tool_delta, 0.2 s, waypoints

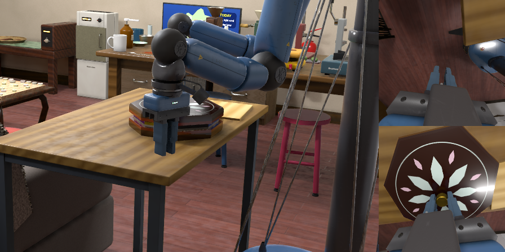R -19 386 1743, 0 100 0, 36 0 93, 29. L -34 380 1206, 0 100 0, 72 0 70, 16. Base. Camera 480, 1 26 97, 100 -5 0

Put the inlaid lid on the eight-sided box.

R500500504500501499472 L500500501500499498500 B500500501
